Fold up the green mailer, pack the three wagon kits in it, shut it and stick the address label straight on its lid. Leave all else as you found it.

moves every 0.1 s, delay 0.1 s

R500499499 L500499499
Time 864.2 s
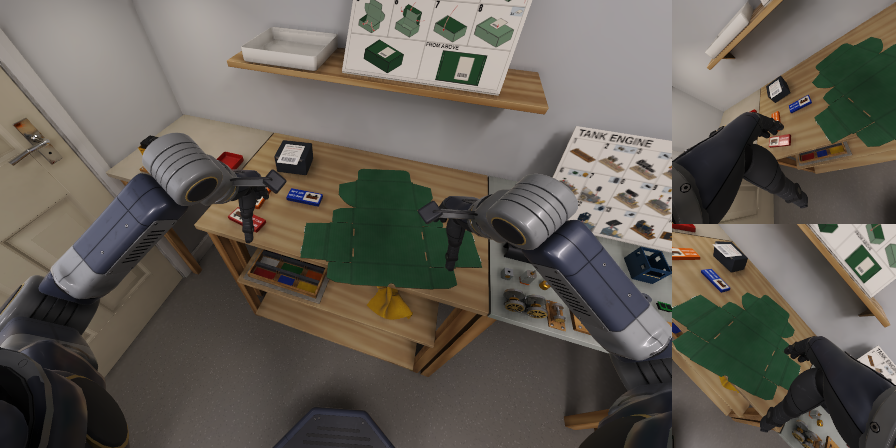C550 R556611332500600500507500600096t515488623i521606624m504606625r487607622l472604602e610600267 L461606346500600500492500400096t515512623i521394624m504394625r487393622l472396602e399595289

B500502496
B502506484
B504511468
B506516454
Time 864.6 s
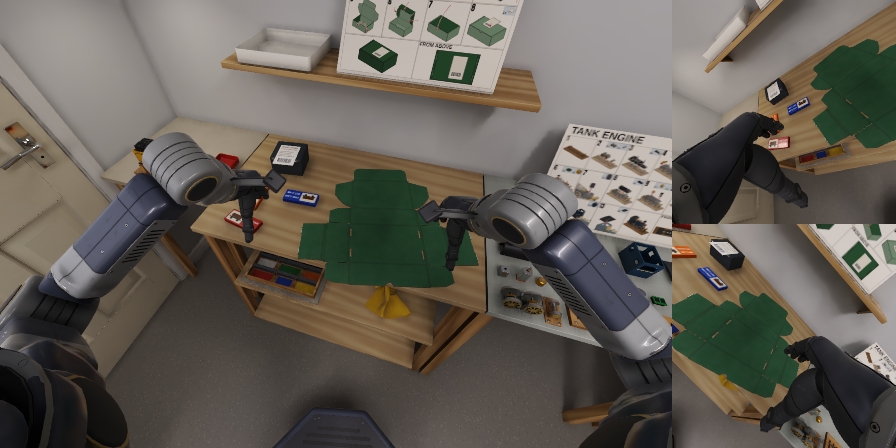C550 R556611332500600500507500600096t515488623i521606624m504606625r487607622l472604602e609600269 L461606346500600500492500400096t515512623i521394624m504394625r487393622l472396602e398595288

B507520443
B509523435
B510525431
B509525430
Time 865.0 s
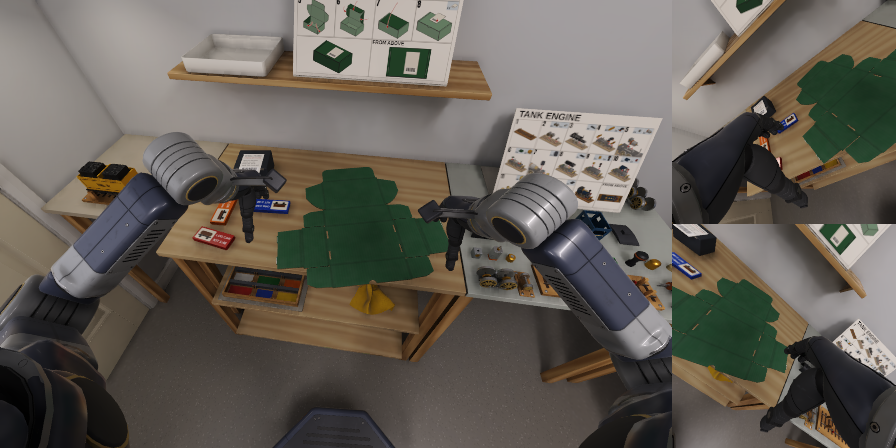C550 R556611332500600500507500600096t515488623i521606624m504606625r487607622l472604602e610600270 L461606346500600500492500400096t515512623i521394624m504394625r487393622l472396602e399595286

B509524433
B508521440
B507518450
B504513462
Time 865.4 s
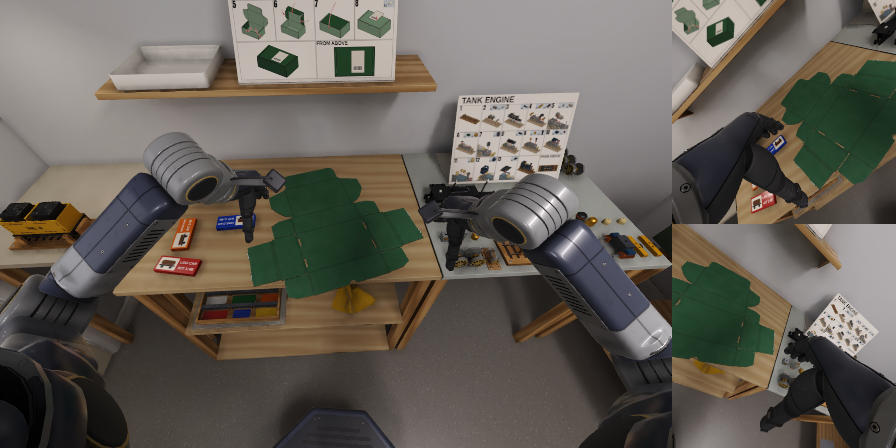C550 R557611332500600500507500600096t515488623i521606624m504606625r487607622l472604602e610600269 L461606346500600500492500400096t515512623i521394624m504394625r487393622l472396602e399595286

B502508477
hold
hold
hold
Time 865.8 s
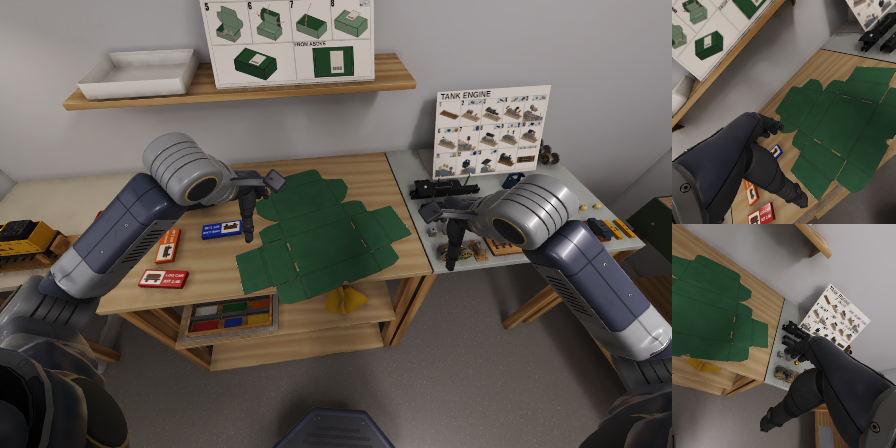C550 R556611332500600500507500600096t515488623i521606624m504606625r487607622l472604602e610600267 L461606346500600500492500400096t515512623i521394624m504394625r487393622l472396602e399595289

hold
hold
hold
hold
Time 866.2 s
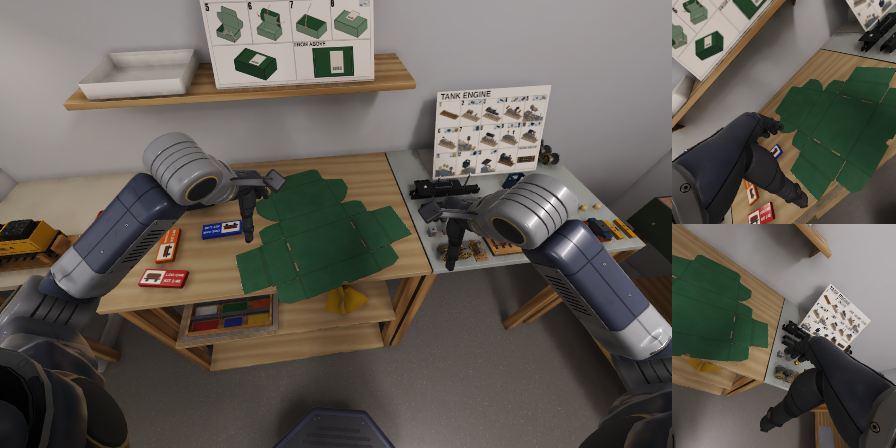C550 R556611332500600500507500600096t515488623i521606624m504606625r487607622l472604602e610600267 L461606346500600500492500400096t515512623i521394624m504394625r487393622l472396602e399595289

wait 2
Rt500498500i500503499m500501500
Rt500492496i500510495m500506497r500503499l500501499
Rt500484491i500517490m500510493r500509495l499506496
Rt501480487i500520486m500519487r500518488l498513490
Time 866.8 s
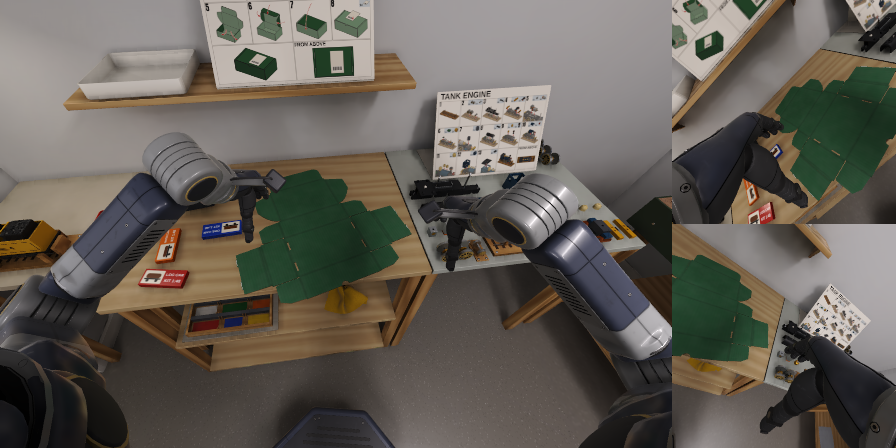C550 R556611332500600500507500600096t515485622i521608623m504608625r487607621l472604602e610600267 L461606346500600500492500400096t515512623i521394624m504394625r487393622l472396602e399595289

Rt500483487m500518486r500520485l498517486
Rt501490491i500510490m500513490r500514489l498515485
Rt499496495i500505494m500507494r500508493l499509490
Rt498499498i500502497m500503498l499505493
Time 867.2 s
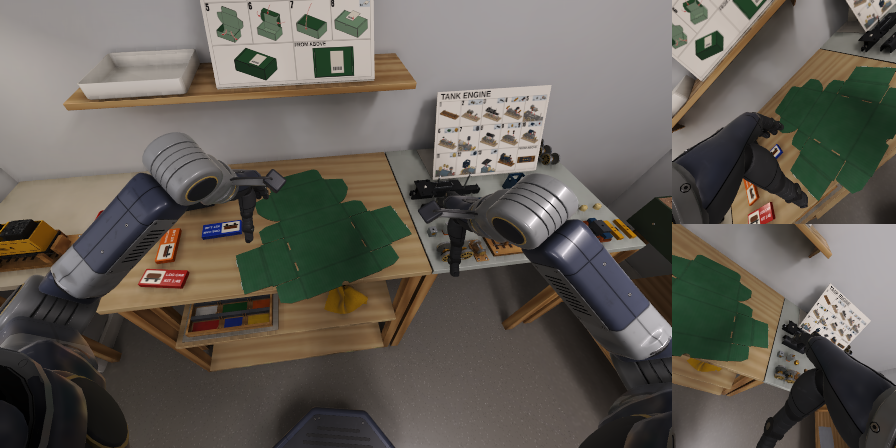C550 R556611332500600500507500600096t515465608i521628610m504628610r487628607l470620590e610600267 L461606346500600500492500400096t515512623i521394624m504394625r487393622l472396602e399595289

Rt500500499
Lt509495502i500496498m500499500
Lt540471500i501488494m500489498r500496499l500499499
Lt559440485i504472483m500473493r498485494l497496497
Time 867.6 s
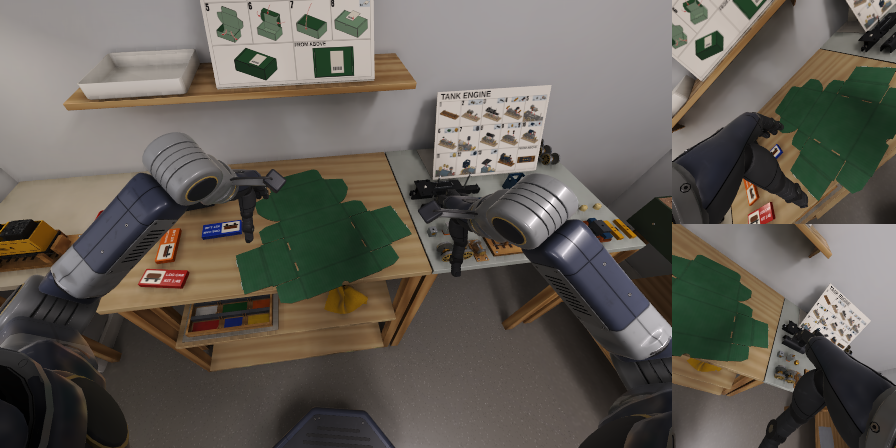C550 R556611332500600500507500600096t515464606i521630607m504631608r487631605l470623586e610600267 L461606346500600500492500400096t517511623i521394624m504394625r487393622l472396602e399595289

Lt549415465i505464474m500465486r497476489l493488491
Lt508411452i505470476m500469483r496473484l489482485
Lt483437463i503486486m500483488r497482487l491484485
Lt483471482m500491492r498491492l494489488
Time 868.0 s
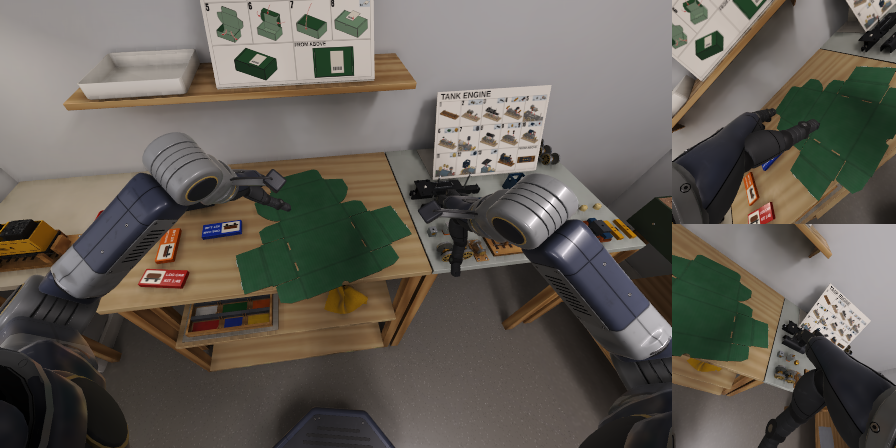C550 R556611332500600500507500600096t515464606i521630607m504631608r487631604l470623586e610600267 L461606346500600500492500400054t580429594i526361602m504359613r485370611l466386596e399595289

Lt488492497i500502502m501500500r499496496l498497496
Lt494504507i501510510m501535518r500513509l499500500
Lt489511514i502518515m501589509r503560518l504533519
Lt483518516i502527519m501604465r507597489l513574508
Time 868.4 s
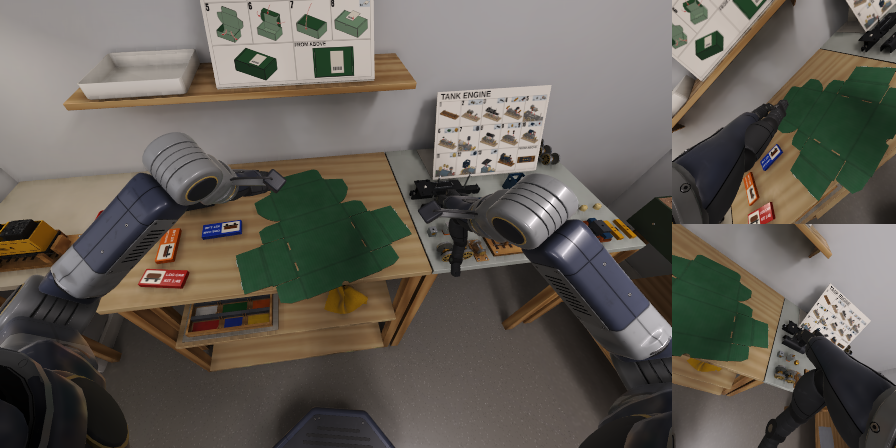C550 R556611332500600500507500600096t515464606i521630607m504631608r487631604l470623586e610600267 L461606346500600500493500400026t558400578i527360601m505358612r483363605l460378586e399595289

Lt477518512i501522514m501571440r507584448l517581472
Lt483510505r505544439l511554452
Lt491505501i500507503l506515460
Lt498503500m500500494l503500487
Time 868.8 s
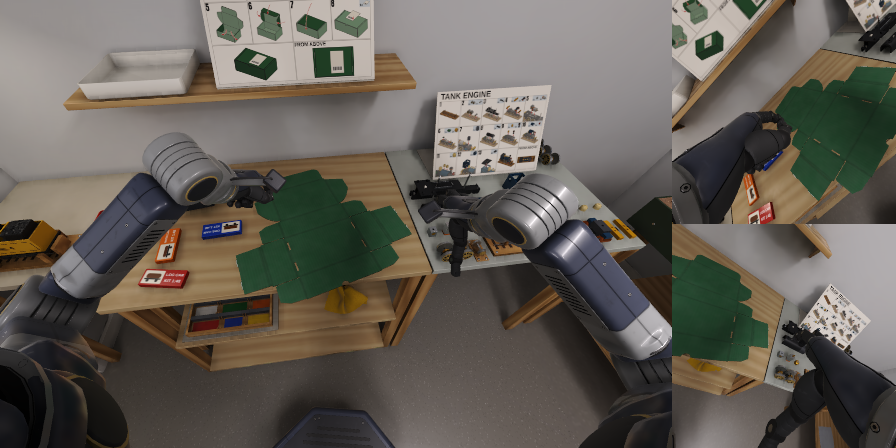C550 R556611332500600500507500600096t515464606i521630607m504631608r487631604l470623586e610600267 L461606346500600500493500400000t535419594i529387620m506460570r490463571l475464571e399595289

Lt499503501r500499497l501499495
R496500514499496500500 L488503502502503500500l500499497
R492501534498491500500 L471509505506507499500t500501501
R488502546498489499500 L460512507508510498500l500499499
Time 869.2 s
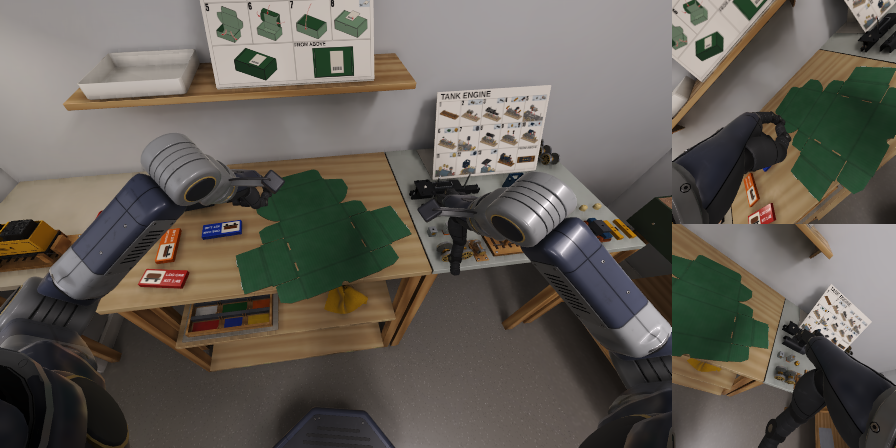C550 R556611335500600499505501600096t515464606i521630607m504631608r487631604l470623586e609599269 L459607347500600501491501400000t533421595i529390621m506460564r490462559l478463555e398596287

R487502548499488499500e490484530 L457513508508511498500e489518451
R488501548499488500500e489482529 L458513508508510499500
R489501548499488500500e485483530 L460512507508510499500
R489501548499488500500e481484530 L473508504506507499500
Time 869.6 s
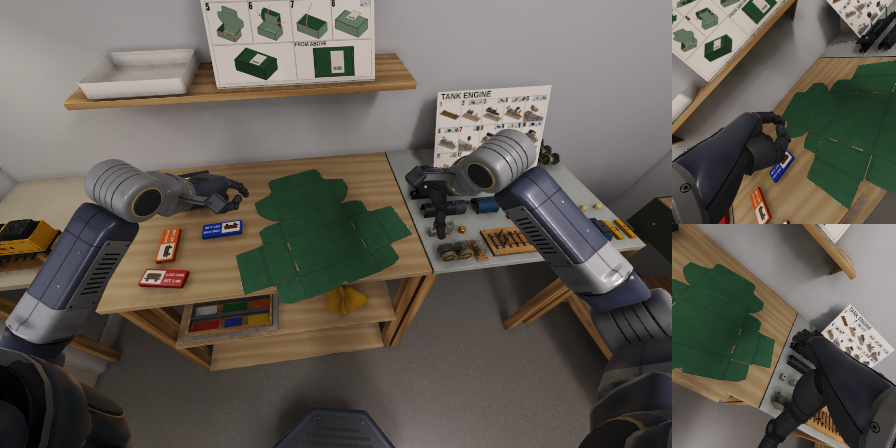C550 R551612355502600495487505599096t515464606i521630607m504631608r487631604l470623586e605593281 L442612351504599512476513404000t533422595i529390621m506460564r490462559l478462554e393604266

R489502548498488500500e478482530 L489503501
R489502549499488500500e474481530 L499500500
R489502548499488500500e470480530
R493501533500492500500
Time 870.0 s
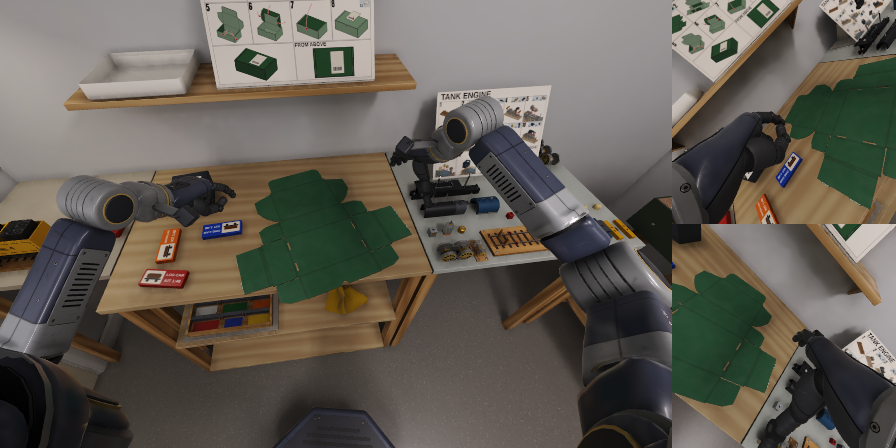C550 R546613377503600492469508595096t515464606i521630607m504631608r487631604l470623586e596585295 L435615353506598517470518406000t533422595i529390621m506460564r490462559l478462554e393607259

R497499513501497500500
hold
hold
hold
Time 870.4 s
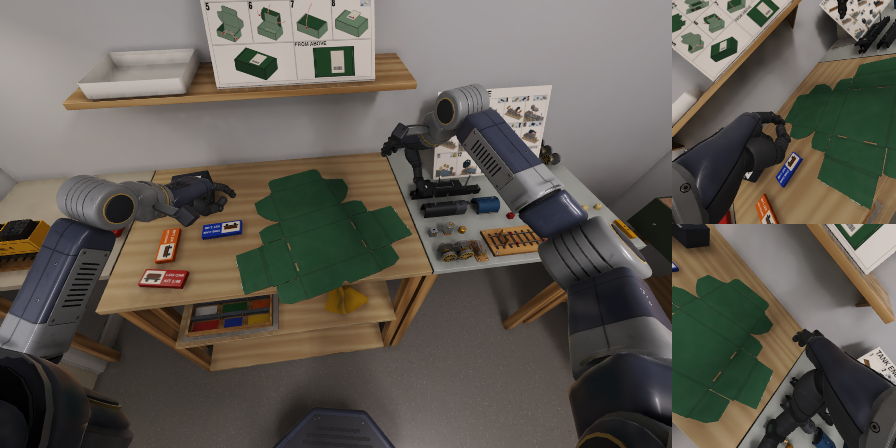C550 R544613386503600492462509592096t515464606i521630607m504631608r487631604l470623585e590581300 L435615353506598517470518406000t533422595i529390621m506460564r490462559l478462554e393607259

hold
R501500499
hold
L501499498500501500500
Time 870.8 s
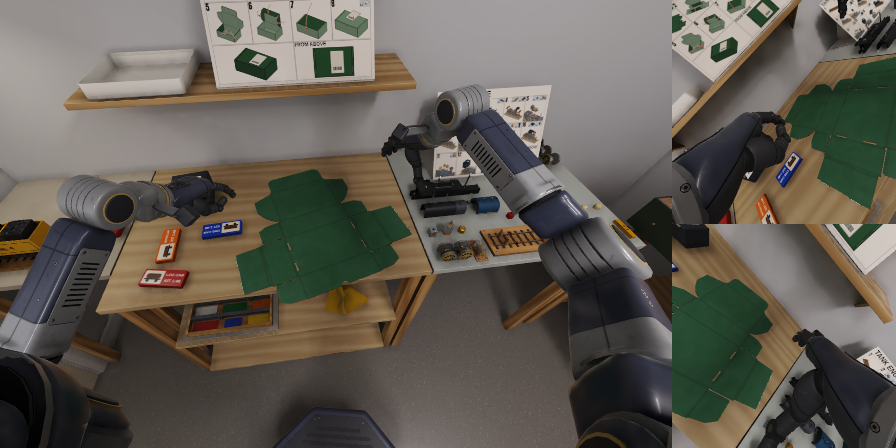C550 R544613386503600492463508592096t515464606i521630607m504631608r487631604l470624585e590581300 L435615353505598517470518406000t533422595i529390621m506460564r490462559l478462554e393607259

hold
R501500498
hold
R501500499 L501500499
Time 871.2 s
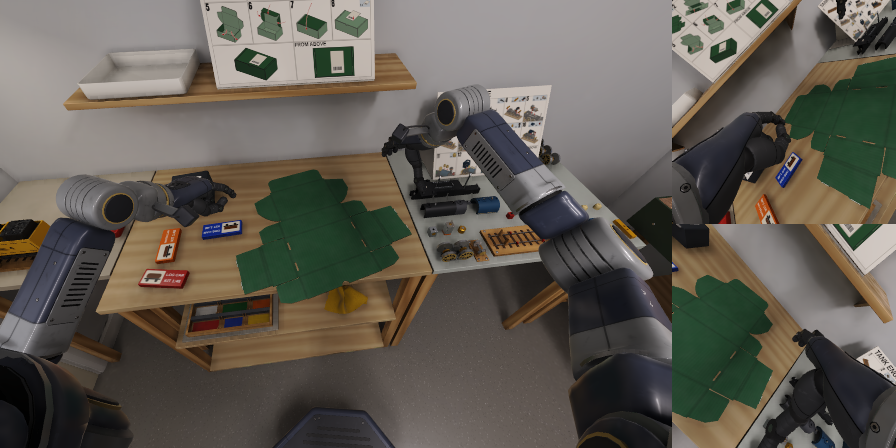C550 R545613386503600492463508592096t515464606i521630607m504631608r487631604l470624585e590581300 L435614353506598517470518406000t533422595i529390621m506460564r490462559l478462554e393607259

R501503499e498503501 L501503499e500503503
R501508499e498508501 L501508499e500508503
R500513499e498513501 L500513499e500514502
R500517499e498517501 L500518499e500518502
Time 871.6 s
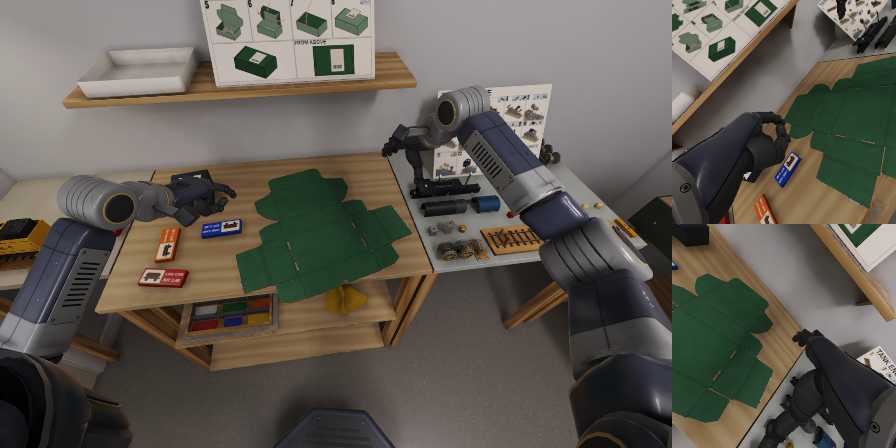C550 R545614386503600492463509592096t515464606i521630607m504631608r487631604l469624585e590581300 L435615353506598517470518406000t533422595i529390621m506460564r490462559l478462554e393607259

R500522499e498521501 L500522499e501522501
R501526498e498524500 L501526499e502524500
R501524498e499523500 L501523498e501522500
R501521499e499521501 L500521498e501521501
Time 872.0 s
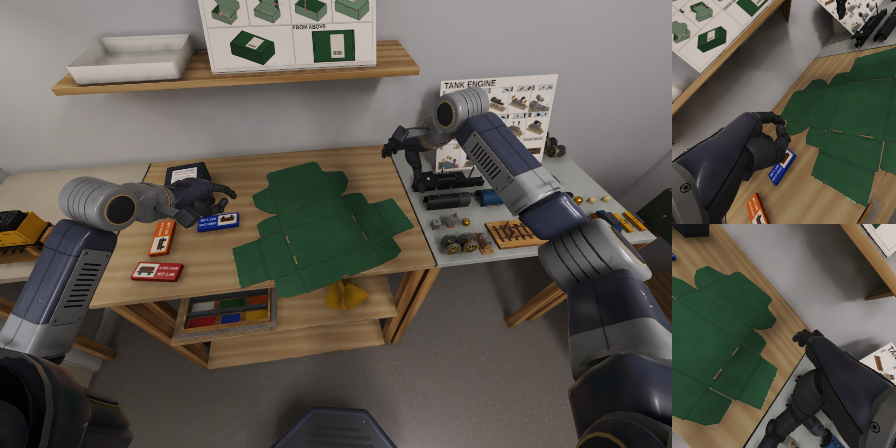C550 R545615386503600492463509592096t515464606i521630607m504631608r487631604l469624585e590582300 L435616353506598517470518406000t533422595i529390621m506460564r490462559l478462554e394608258

R500520499e498520501 L500520499e500521502
R500521499e498521501 L500521499e500521502
R500521499e498521501 L501520499e500520502
R501519499e499519501 L501519499e500519502
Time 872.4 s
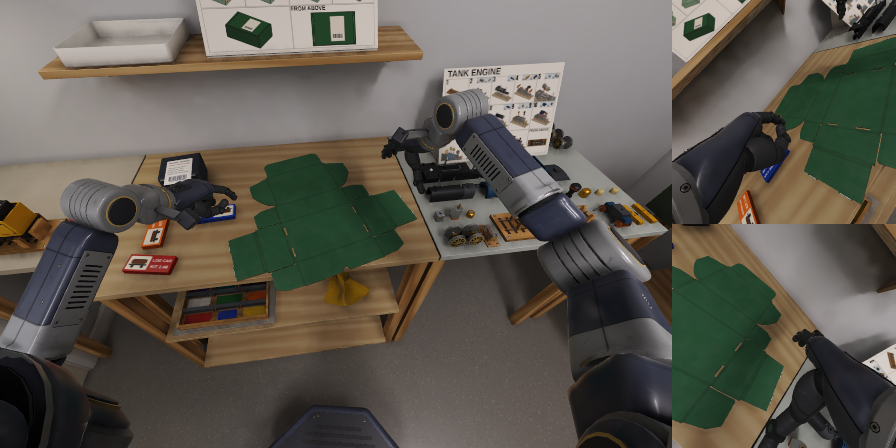C550 R545615386503600492463508592096t515464606i521630607m504631608r487631604l469624585e590582300 L435616353506598517470518406000t533422595i529390621m506460564r490462559l478462554e394608258

R501517498e499518501 L501518499e499519503
R501520498e499521501 L500520499e500521502
R500522499e498522501 L500521499e500521502
R500521499e498521501 L500521499e500521502
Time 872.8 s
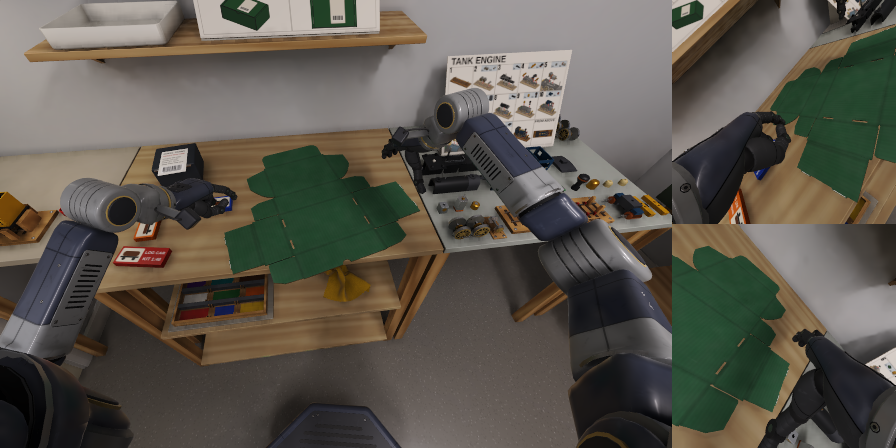C550 R545615386503600492463509592096t515464606i521630607m504631608r487631604l469624584e590582300 L435616353506598517470518406000t533422595i529390621m506460564r490462559l478462554e394608258

R500519499e498520501 L500520499e500520502
R501518499e499519501 L500519499e500519502
R501519499e499519501 L501519499e500519502
R501519499e499520501 L501519499e500519502
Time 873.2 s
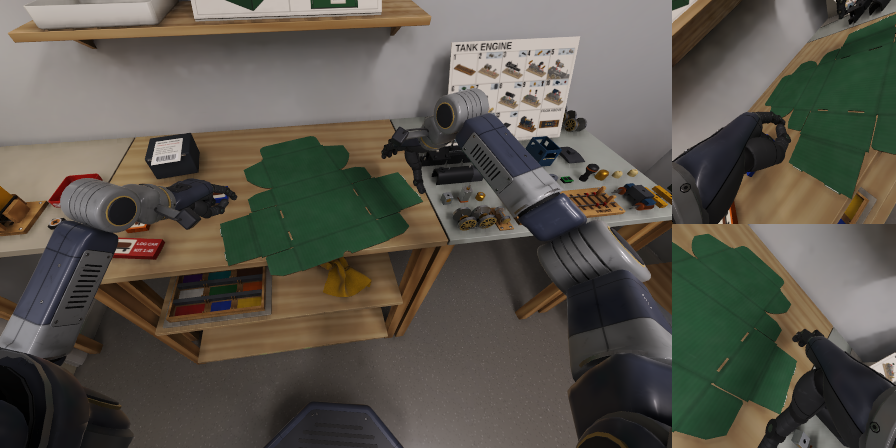C550 R545615386503600492463508592096t515464606i521630607m504631608r487631604l469624584e590582300 L435616353506598517470518406000t533422595i529390621m506460564r490462559l478462554e394608258

R500520498e498520501 L501519499e500520502
R500519498e499520501 L500518499e500520502
R500517499e499518502 L500517499e499518503
R501513499e499516502 L500513499e497515504
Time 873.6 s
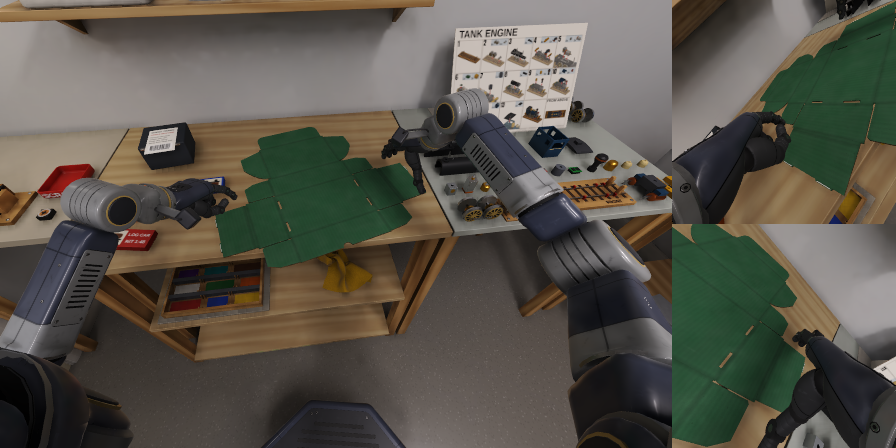C550 R545615386503600492463509592096t515464606i521630607m504631608r487631604l469624584e590582300 L435616353506598517470518406000t533422595i529390621m506460564r490462559l478462554e394608259

R500508499e499510502 L501508498e498510504
Re499503501
hold
L500500499
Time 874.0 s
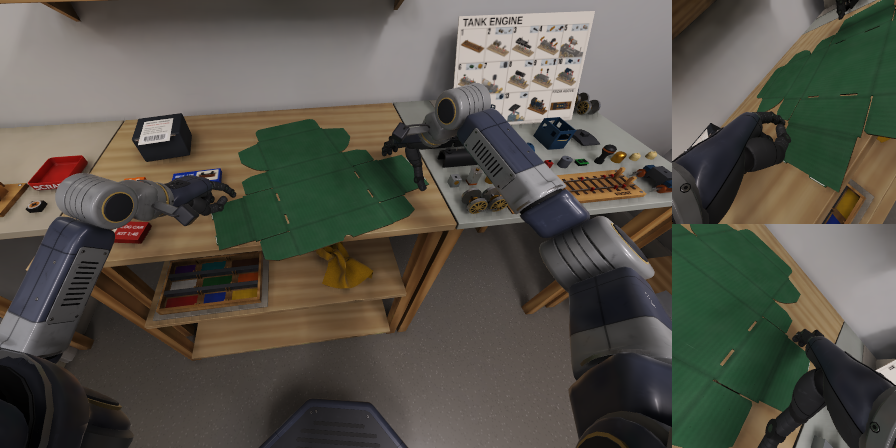C550 R545613386503600492463508592096t515464606i521630607m504631608r487631604l469624584e590581300 L435614353506598517470518406000t533422595i529390621m506460564r490462559l478462554e393607259

hold
hold
R497506509 L497506509
R494512519500499500500 L494512519
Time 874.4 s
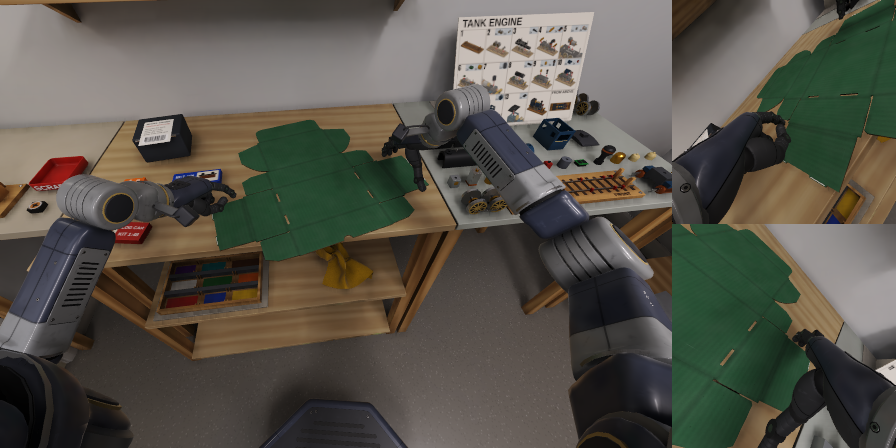C550 R544614386503600492463508592096t515464606i521630607m504631608r487631604l469624584e590581300 L435615353506598517470518406000t533422595i529390621m506460564r490462559l478462554e393607259

R492515523 L493515523
R494516520500500500500 L493515520500499501500
R497517511500500500500 L496516510
R500516501 L500516500
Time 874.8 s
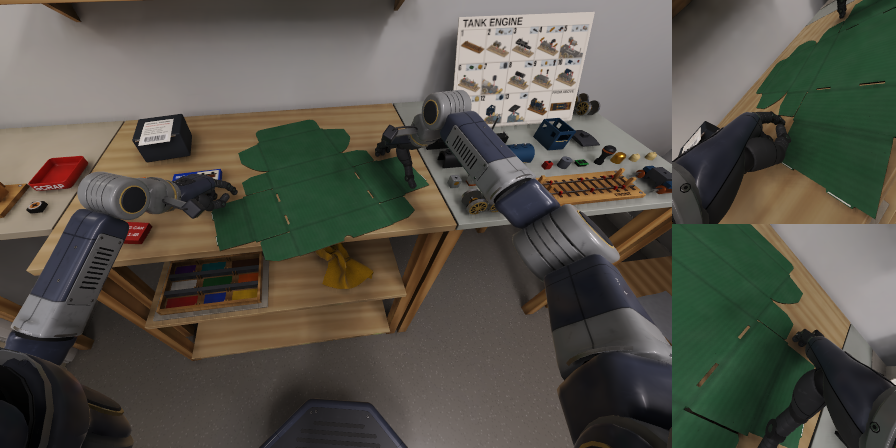C550 R542620395503600491462509592096t515464606i521630607m504631608r487631604l469624584e582580305 L432622362505599516470517406000t533422595i529390621m506460564r490462559l478462554e394607263

R502511488 L503510490
R502509477 L504506483
R500507469498502500500m501494503 L499504480i501503502e500505484
R498505463497505499500m502492505e520513484 L492503478i500507503
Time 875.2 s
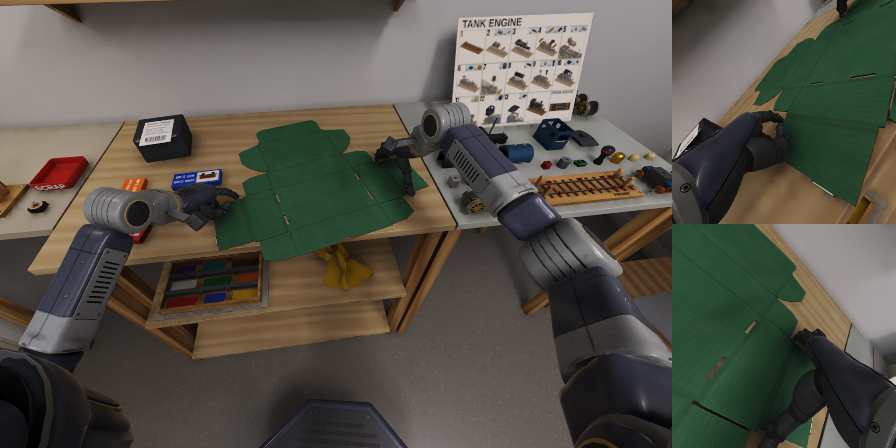C550 R541623391503600494462506592096t515464606i521631606m503637604r487631604l469624584e584584303 L432625358505598518471519406000t533422595i529384618m506460564r490462559l478462554e397611259

R494505459497507499500m502490506e517512485 L482502480i500509504
R491505456496509499500i500497502m502490506e513513485 L477502482
R490505456496510499500m501489506e509513487 L484502482
R490505456496510499500i501497502m501488507e507512488 L494502483i499509504
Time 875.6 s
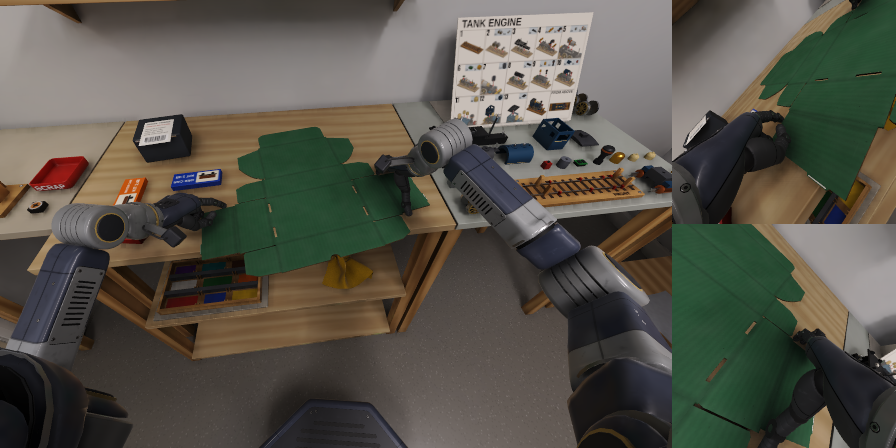C550 R539623377502600495472506596096t515464606i521631606m504636605r487631604l469624584e592590295 L426625352505598518470519406000t533422595i530384619m506460564r490462559l478462554e396612251

R490505457496509499500i501497502m501487507e505511489 L500502488i499510504
R492505458496508500500m501487507e503510491 Li499511504
R496505464496506500500i501498502m501487507 Li499513505
R500505472m501487508
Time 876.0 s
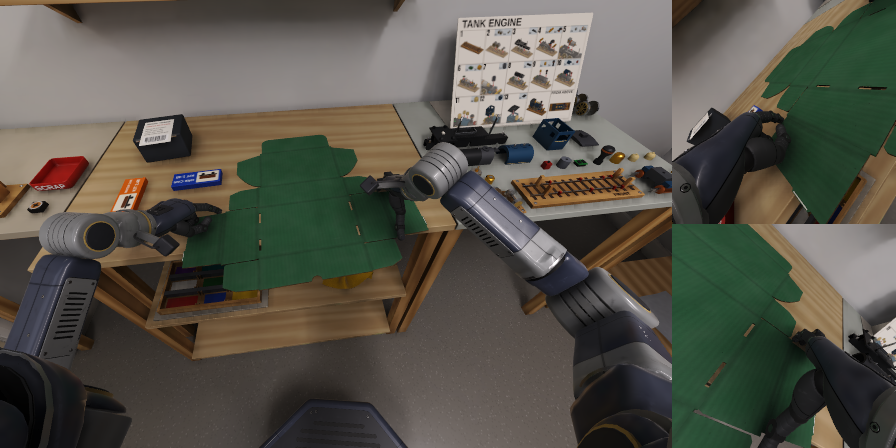C550 R534623359500600495486505599096t515464606i521629607m504633606r487631604l469624584e596596289 L424624348505598518471519406000t533422595i529385619m506460564r490462559l478462554e397613246

R501505482495500499500 Li499514505
Ri500499501m500487507 Li499514505
Rm500486507 Li499514505
Li499515505
R501504496i499500500m500486507 L498502499498501501500
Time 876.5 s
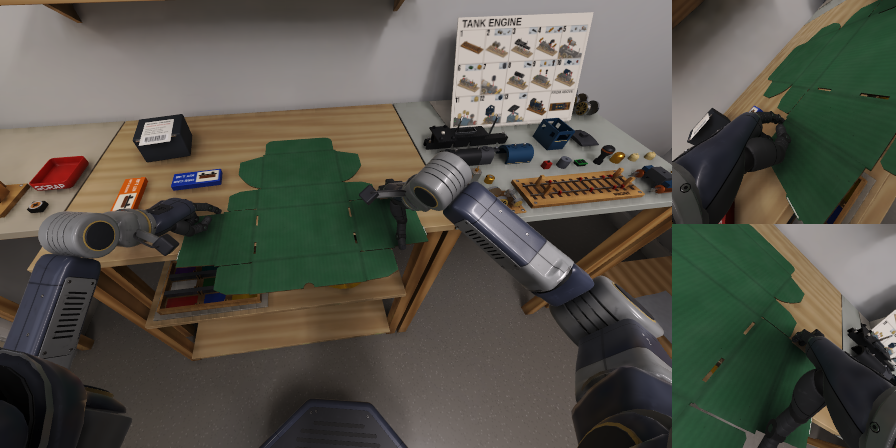C550 R534622354501600495487505599096t515464606i522629608m504632607r487631604l469624584e597598287 L424624348506598519471519406000t533422595i529387620m506460564r490462559l478462554e397613247

R503491496497496500500m500486507 L488492506499505500500
R501478495498492500500 L479481515500509500500i498514504
R483481490500489501500i500501499m500496502 L480479522501514499500i498510502
R463493482501487501500m500508496e490496510 L486484525502517498500i500494498
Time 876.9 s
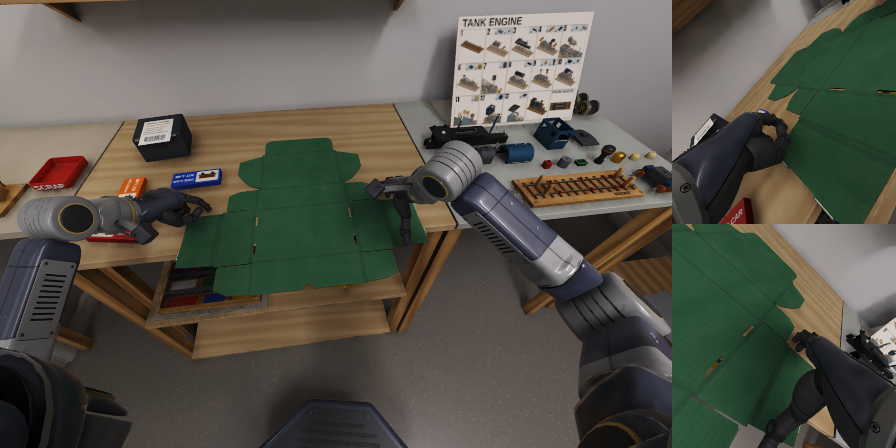C550 R534616352501600495480505598096t515464606i521629608m504618614r487631604l469624584e598596287 L418619352508598518462520410000t533422595i528401625m506460564r490462559l478462554e393609250

R453501479502487501500m500511495e485500511 L492491526503518498500i501490497
R452503479503487501500m500510495e482502512 L496495526503519498500i501489497
R453504479503487502500e482503511 L498497525503519499500i501494498
R454504478503488502500 L498497525503518499500
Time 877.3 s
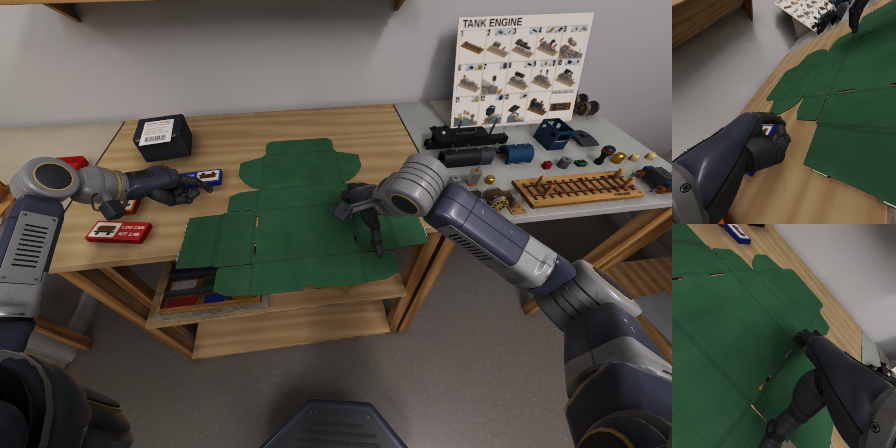C550 R514617344501600498460502592096t515464606i521630607m504629609r487631604l469624584e592595292 L416616364516597518439524425000t533422595i529392622m506460564r490462559l478462554e389600263

R454503479503488502500 L498497525502518498500
R456505480503488502500 L498498525502519498500
R470512488503492502500 L497498525502518498500
R485519495504496502500 L498498524502517499500
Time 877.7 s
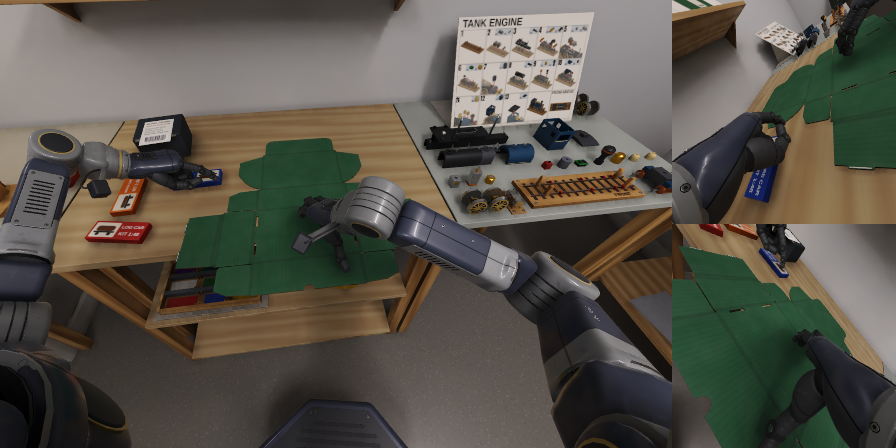C550 R494620336498600503444497583096t515464606i521630607m504630608r487631604l469624584e583597297 L415615375524596515421529446000t533422595i529391621m506460564r490462559l478462554e391592280

R496517499510498503500e506513488 L500498515502511500500
R501510499515499504500
R502508499517500504500t500501502
R501508500517500504500 L499500499500499500500
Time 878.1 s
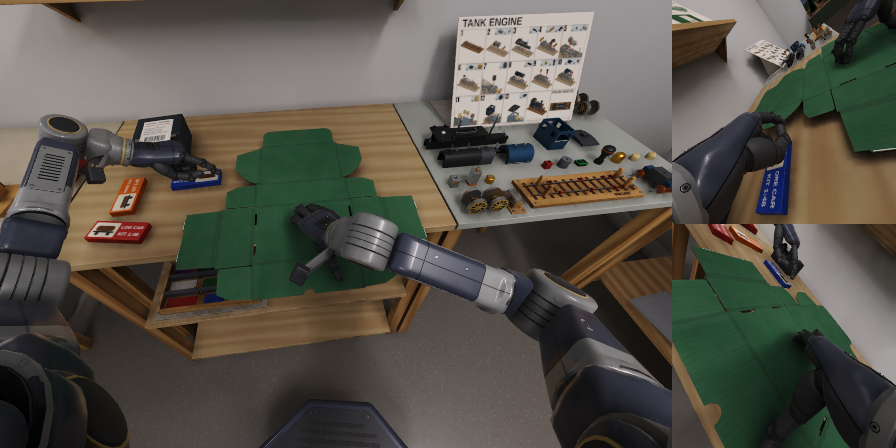C550 R491625337494598519443480580096t516463605i521630607m504632607r487631604l469624584e583602292 L415614381527595514415530457000t533422595i529391621m506460564r490462559l478462554e396584293

R501508500517500504500m500498502
R501508501517500504500
R501507502517500503500t500501501e506518473 L500500499
R501507502517500502500m501497502e504516474 L502501499
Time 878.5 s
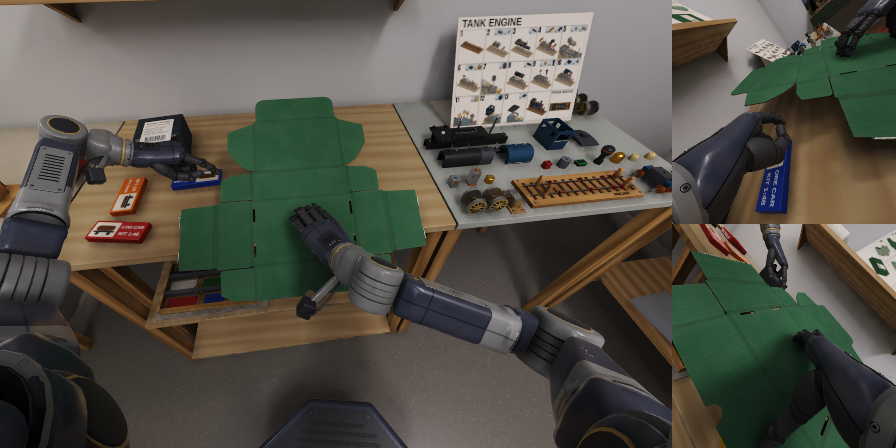C550 R491626337488590542444459572096t514463606i521630607m504632607r487631604l469624584e586611281 L415614381527595514415531457000t533422595i529391621m506460564r490462559l478462554e396584293

R501505502511500501500t501501501m501497502 L518509499502504495500
L536517499504508491500
R501503502m501496503 L545518501504509491500e515519504
R501503501499501500500 L546513504504508492500e515513507
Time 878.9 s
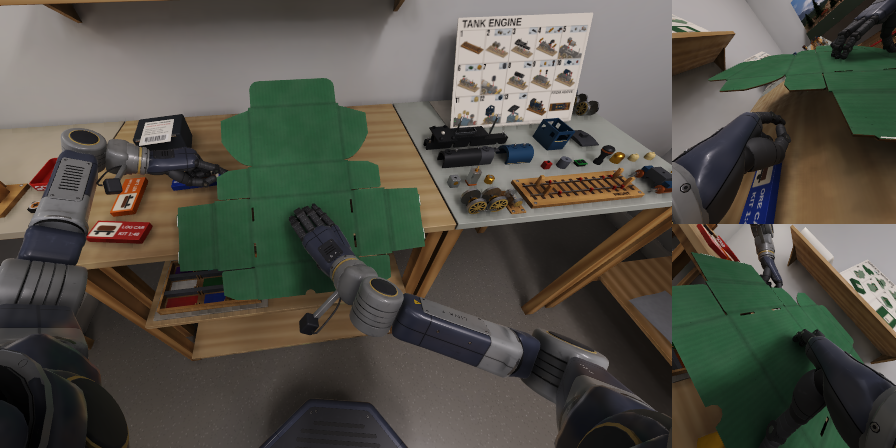C550 R491627338486581556445446564096t514463606i521630607m503631607r487631604l469624584e587616274 L425619381536592515415539464000t533422595i529391621m506460564r490462559l478462554e398588293

Rm502496503 L544508505503507494500
R501503502 L541505505501505496500
Rt502501501 L527502503500503499500
hold
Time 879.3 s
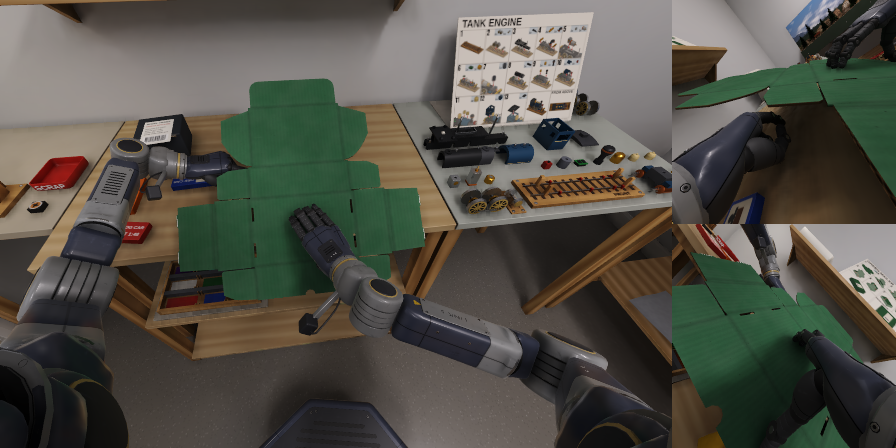C550 R490627338486582556445446564096t514463606i521630607m504632608r487631604l469624584e587616274 L444623383545589513416547473000t533422595i529391621m506460564r490462559l478462554e405593297

Rm502495503
hold
Rt502502502
hold
R501503502496500499500
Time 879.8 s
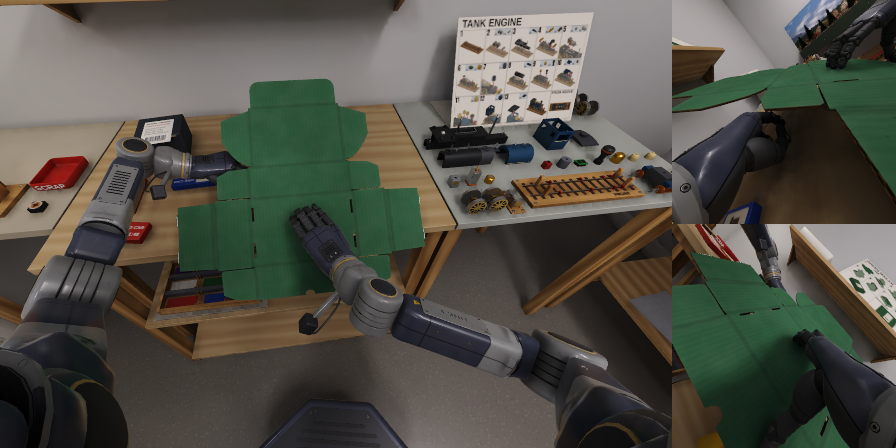C550 R491627338486582556445446564096t514463606i521630607m504631608r487631604l469624584e587616274 L445623383544589513415546474000t533422595i529391621m506460564r490462559l478462554e406594297

R501502501489500498500t503502502m501494503
R501501501483501497500
R501501501480501496500t502502502
R501502501480501496500e494478528
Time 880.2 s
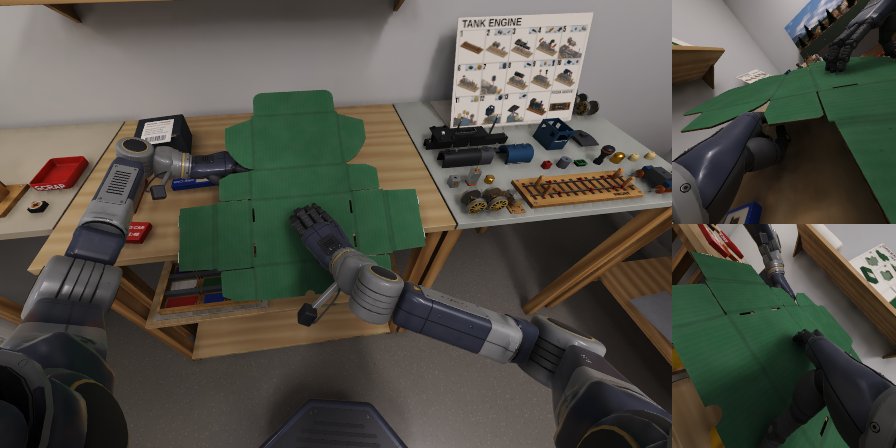C550 R491626338488589545444456571096t515463606i521630607m504631608r487631604l469624584e586613280 L444623383544589513415546474000t533422595i529391621m506460564r490462559l478462554e406594297

R501504500480501495500
R502506499480501494500m501493505
R502509498479500494500 L501498500i500499500
R501511497481500495500m502491507 L502497495500502500500i500498499
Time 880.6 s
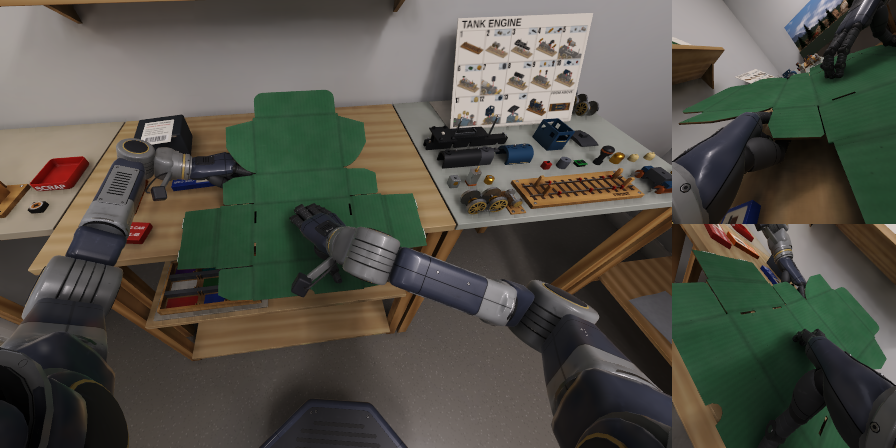C550 R491625337493597521443478579096t516464606i521630607m503633605r487631604l469624584e584605290 L444623383544589513415546474000t533422595i529392622m506460564r490462559l478462554e406594297

R501512497487500496500m503490508 L503495484500505501500
Rt500501501m504488508 L504490478499507503500i500497499
Ri501498501m504488508 L504483478498508507500
Rm504487508 L504479480498507510500i501497499
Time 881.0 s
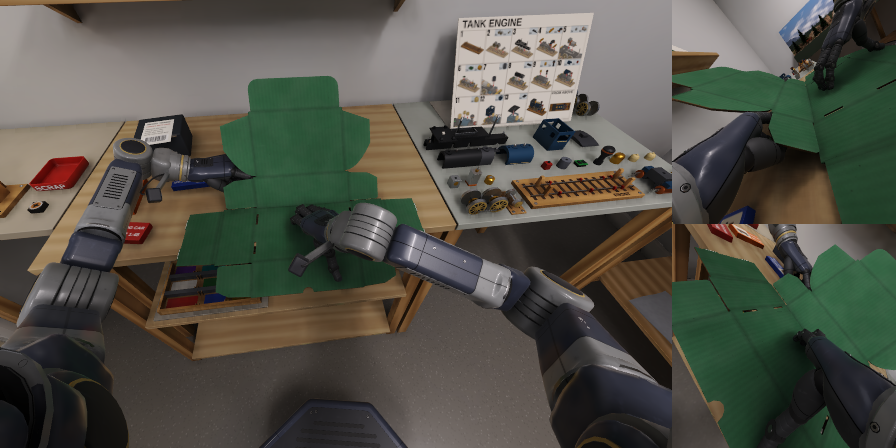C550 R491625336494599509443489582096t516464606i521631606m502634605r487631604l469624584e582602293 L445622377543589510413545478000t533422595i528391622m506460564r490462559l478462554e404595295

Ri501498502m504487509 L505478479498505511500e486489494
Rt500502501m505486509 L505482476498504511500
Rm504486509 L504488473498503511500t500500499i501500500
Rm503485509 L505494472498502511500t500499497i500502500
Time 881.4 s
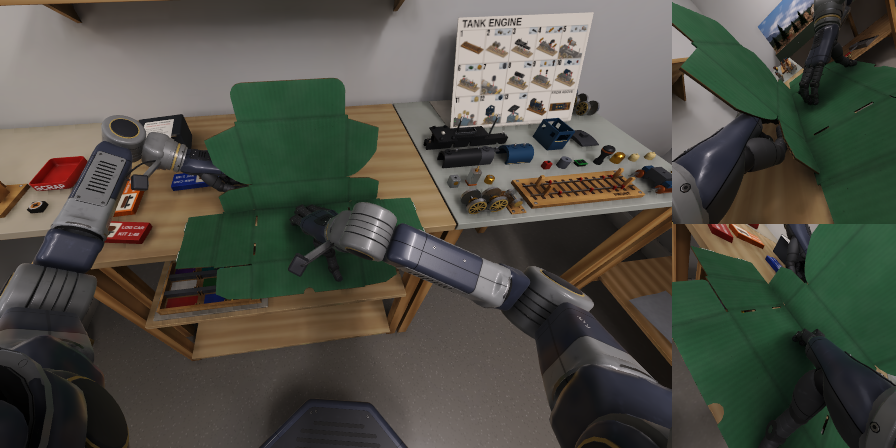C550 R491625336494599509443490582096t515463606i522630607m504633607r487631604l469624584e582602294 L446614368530595505406531485000t532423597i529388621m506460564r490462559l478462554e399591292

L505500472498503512500t501499497i500502501
Rt501503503i499499500m502485508 L504503477498503510500t501499497
Rm501485508 L502503487t501499499i503502501
L498500503500501500500
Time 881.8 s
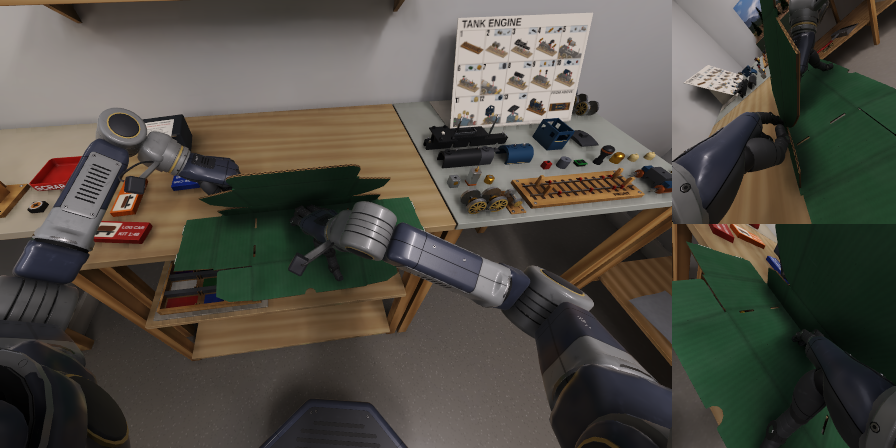C550 R491625336495599509443490581096t514463605i522629608m506632608r487631604l469624584e582602294 L447612358515599502402515487000t533422594i526389621m506460564r490462559l478462554e395591288

Ri499500500m500485508 L491497522501501496500t500500501e505489515
L482497534501500493500i504502500e508485521
Rm499484508 L474503534501499492500e509486520
Rt502503504 L467506527501498494500i501501500
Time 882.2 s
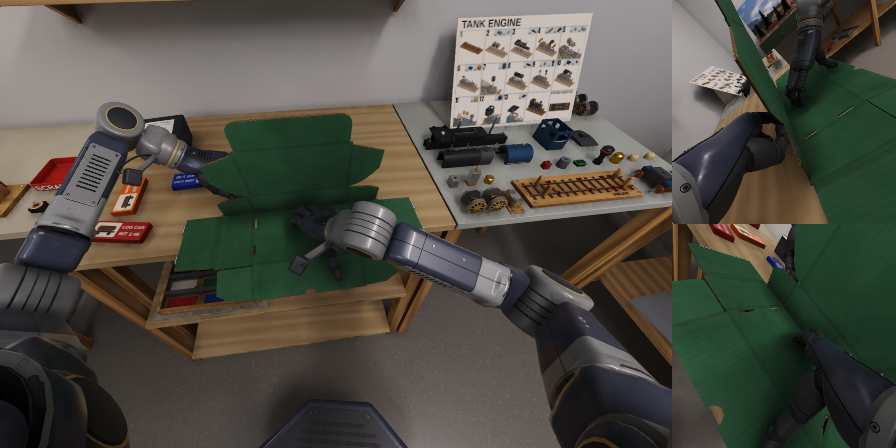C550 R491625336495599509443490581096t514463605i521629607m505632608r487631604l469624584e582602294 L443611365520598502403520487000t533422594i529390621m506460564r490462559l478462554e397588292

Ri500501500 L459503518501498497500i499499500
Rt502503503 L453498508501498500500
L450494501500499502500
R503504495496501498500m499483508 L459493498
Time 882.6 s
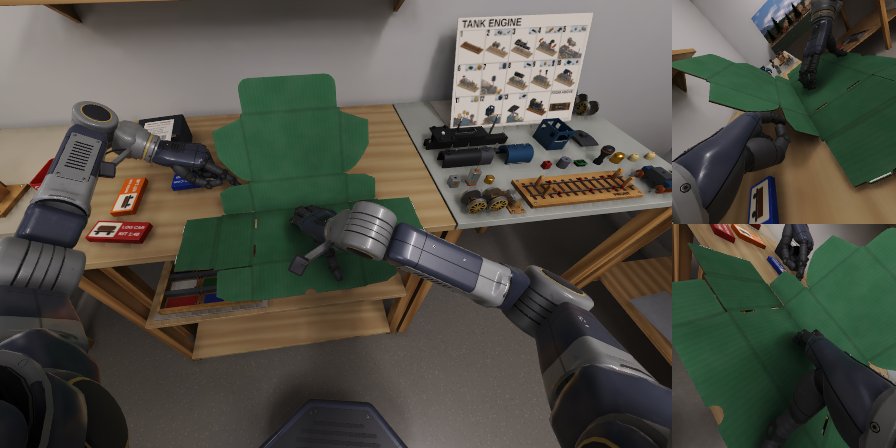C550 R491625336495599509442490581096t514463606i521630607m505632608r487631604l469624584e582602294 L426613374526597504405526485000t533422594i529390621m506460564r490462559l478462554e399581298

R506488488498502500500t503503503 L480496498
R507480485500502501500m499484506e503493503 L496499499
R505486491t502502501m500496501
Rt499499499m500511495
